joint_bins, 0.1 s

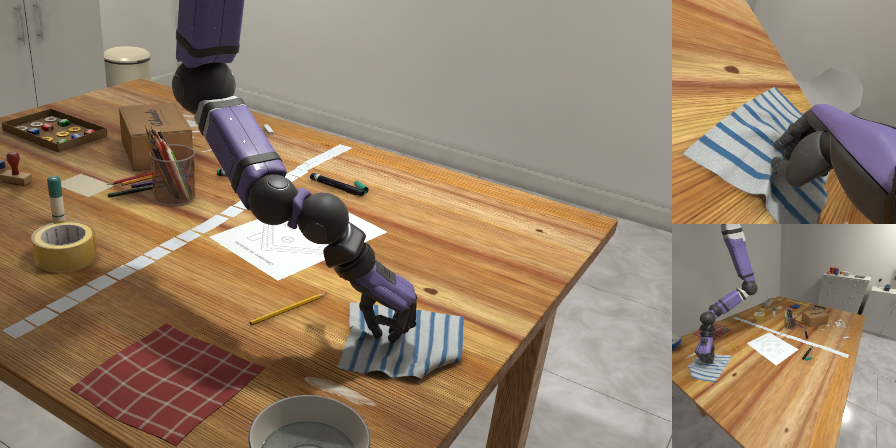R joints -32 -22 95 -41 -42 -19, 121 251 15, 0 -1 -100, 6 100 -1, 9, tips 15 35 122, 23 59 122, 6 58 122, -8 32 78, -18 32 70. Torso joints 414. Base. Camera 1112 77 727, -88 7 -46, 5 100 6

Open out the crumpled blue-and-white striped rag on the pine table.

117 134 124 136 128 133 22 128 128 128 128 128 128 128 128 128 128 128 128 128 128 128 128 128 128 128
